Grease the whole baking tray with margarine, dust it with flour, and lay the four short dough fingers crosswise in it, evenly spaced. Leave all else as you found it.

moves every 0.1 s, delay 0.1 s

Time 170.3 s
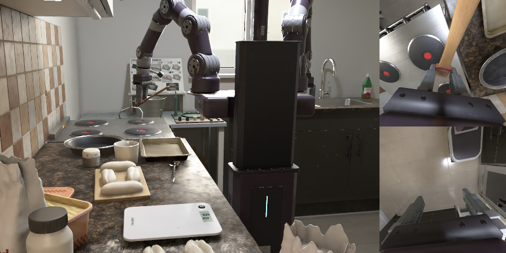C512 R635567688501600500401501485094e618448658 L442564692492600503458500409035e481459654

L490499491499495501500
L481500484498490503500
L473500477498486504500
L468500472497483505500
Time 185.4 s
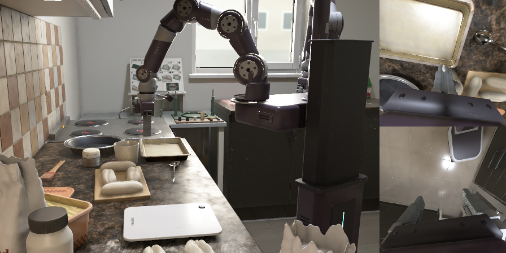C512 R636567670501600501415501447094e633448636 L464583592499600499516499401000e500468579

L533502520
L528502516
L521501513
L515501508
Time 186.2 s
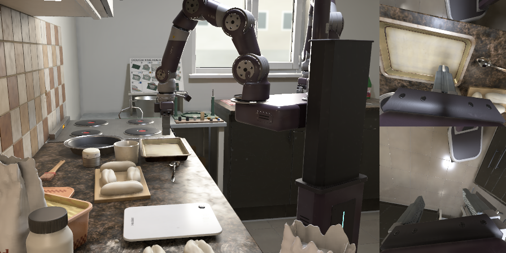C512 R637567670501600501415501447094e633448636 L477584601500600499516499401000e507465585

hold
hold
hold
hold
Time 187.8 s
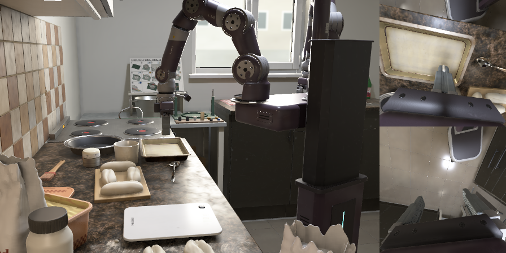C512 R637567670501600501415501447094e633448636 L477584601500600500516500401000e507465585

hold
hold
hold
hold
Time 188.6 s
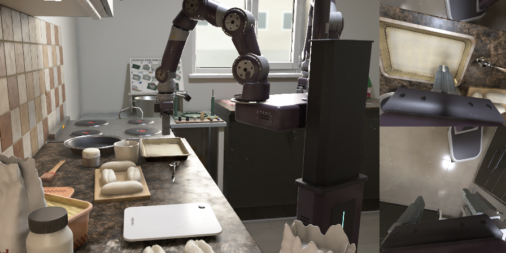C512 R637567670501600501415501447094e633448636 L477584601500600500516500401000e507465585

hold
hold
hold
hold
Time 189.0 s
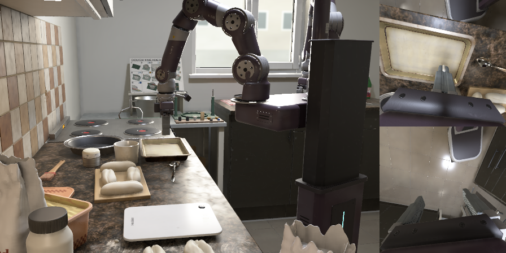C512 R637567670501600501415501447094e633448636 L477584601500600500516500401000e507465585

hold
hold
hold
hold
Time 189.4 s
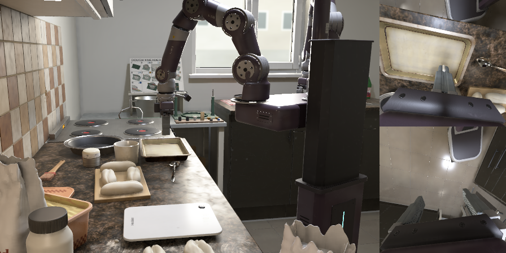C512 R637567670501600501415501447094e633448636 L477584601500600500516500401000e507465585

hold
hold
hold
hold
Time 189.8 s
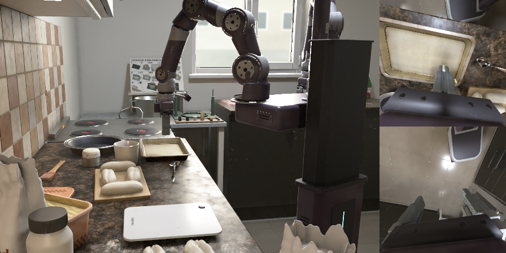C512 R637567670501600501415501447094e633448636 L477584601500600500516500401000e507465585

hold
hold
hold
hold
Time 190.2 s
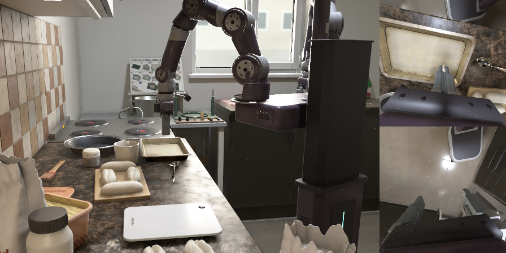C512 R637567670501600501415501447094e633448636 L477584601500600500516500401000e507465585

hold
hold
hold
hold
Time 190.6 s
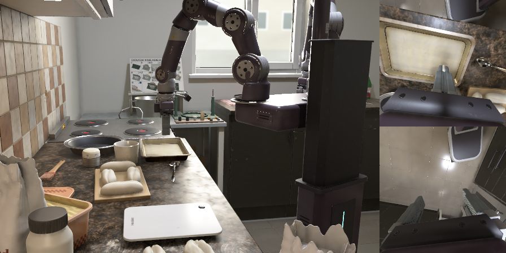C512 R637567670501600501415501447094e633448636 L477584601500600500516500401000e507465585

hold
hold
hold
hold
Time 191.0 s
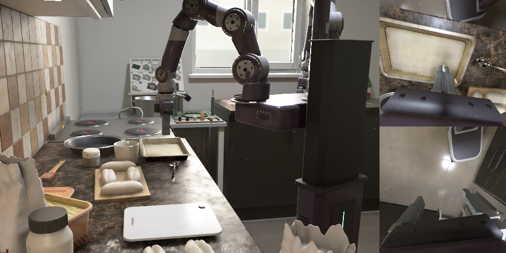C512 R637567670501600501415501447094e633448636 L477584601500600500516500401000e507465585

hold
hold
hold
hold
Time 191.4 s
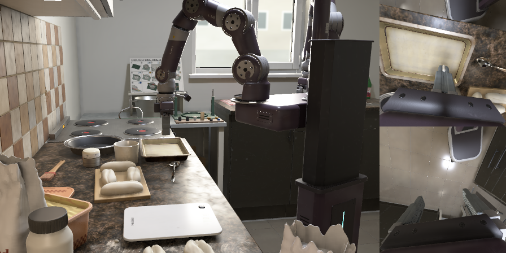C512 R637567670501600501415501447094e633448636 L477584601500600500516500401000e507465585

hold
hold
hold
hold
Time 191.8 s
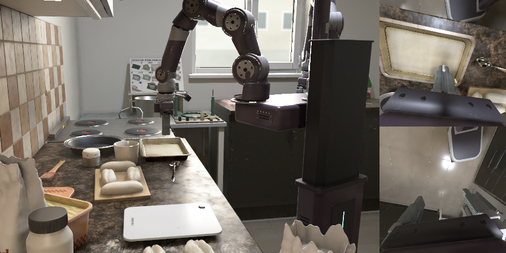C512 R637567670501600501415501447094e633448636 L477584601500600500516500401000e507465585

hold
hold
hold
L500500499500500500520
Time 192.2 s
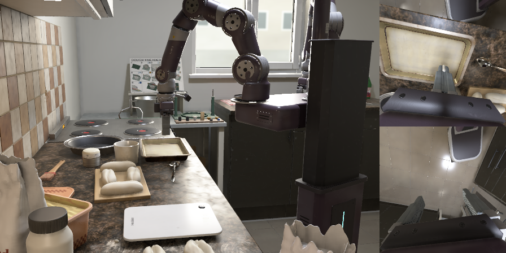C512 R637567670501600501415501447094e633448636 L477584601500600500516499401008e507465585

hold
hold
L501499500
hold
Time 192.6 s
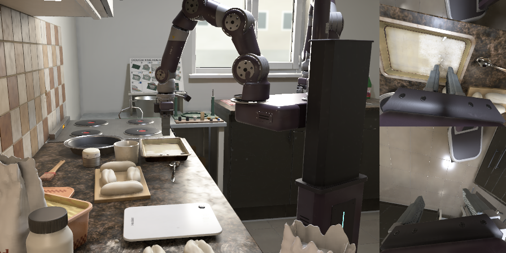C512 R636567670501600501415501447094e633448636 L477584601500600499516499401021e506466585

hold
hold
hold
hold
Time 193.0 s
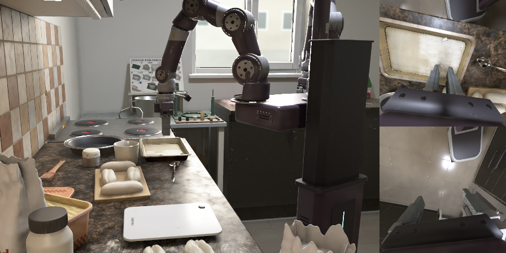C512 R637567670501600501415501447094e633448636 L477584601500600499516499401021e506466585

hold
hold
hold
hold
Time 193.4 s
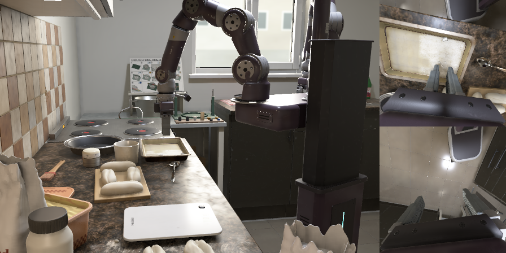C512 R636567670501600501415501447094e633448636 L477584601500600499516499401021e506466585

hold
hold
hold
hold
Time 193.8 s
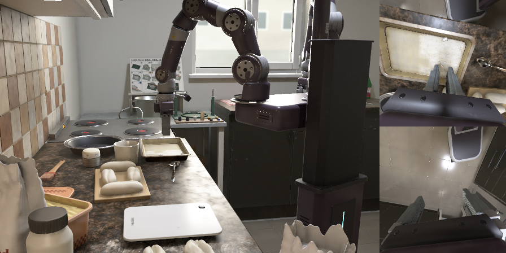C512 R636567670501600501415501447094e633448636 L477584601500600499516499401021e506466585

hold
hold
hold
hold
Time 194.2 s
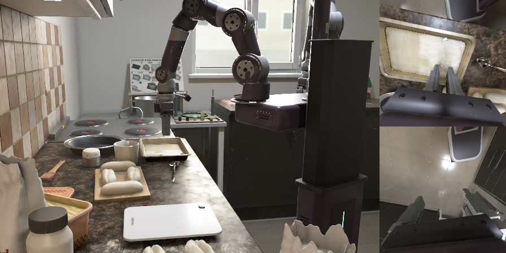C512 R636567670501600501415501447094e633448636 L477584601500600499516499401021e506466585

L491498493500500500515
L481497486
L471497480
L465497476
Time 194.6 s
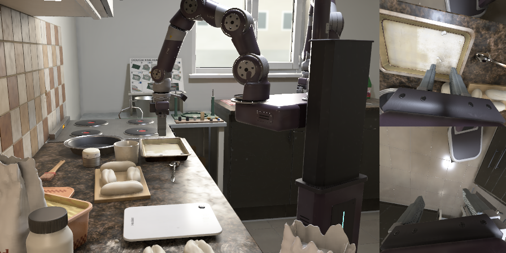C512 R637567670501600501415501447094e633448636 L470583596501600500516500401036e503467581

L462496474
L462496474
L464496475
L468496477
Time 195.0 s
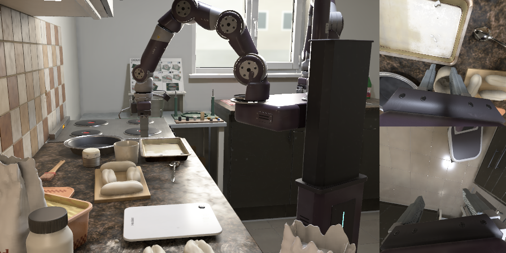C512 R636567670501600501415501447094e633448636 L453582585501600500516500401036e495470575

L473496481
L478497485
L485498489
L490498492500500501500
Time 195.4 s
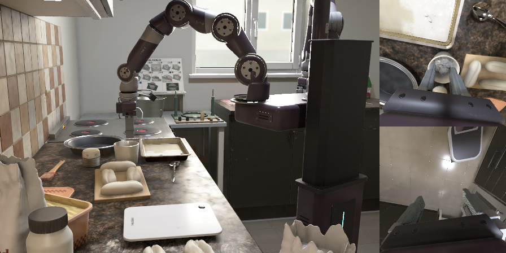C512 R636567670501600501415501447094e633448636 L443581579501600500516500401036e491473571

hold
hold
hold
hold
